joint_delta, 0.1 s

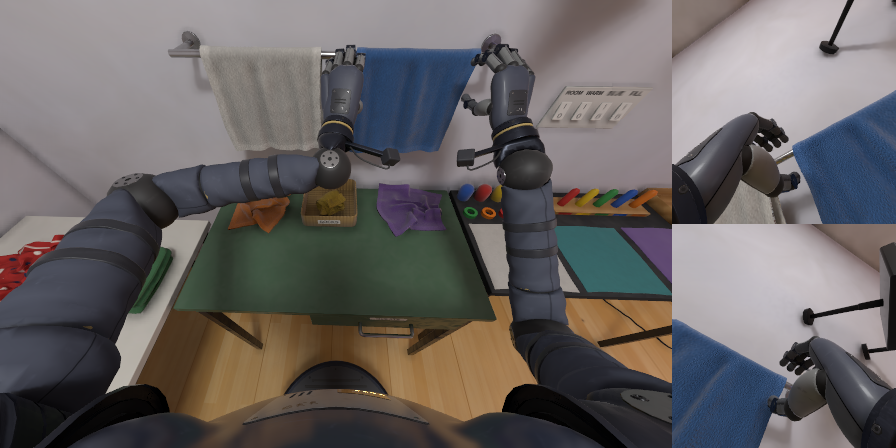R joints 25 28 -1 114 12 -20 23, 643 -283 1273, 97 14 -18, 19 -1 98, 48, tips 15 16 124, 21 79 125, 4 79 125, -12 79 122, -28 81 109. L joints 78 19 -84 102 -36 -71 96, 649 -45 1269, 96 -20 -20, -20 1 -98, 48, tips 15 -15 124, 21 -78 125, 4 -79 125, -13 -78 122, -28 -80 110. Torso joints 752. Base. Head 0 52. Camera 125 0 1456, 62 0 -79, 0 -100 0

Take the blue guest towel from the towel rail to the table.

R529483489442486577487501t500500500i500499500m500500500r500500500l500501500 L503465496423428531543501t500500500m500500500r500500500l500500500 B500500500 E501500
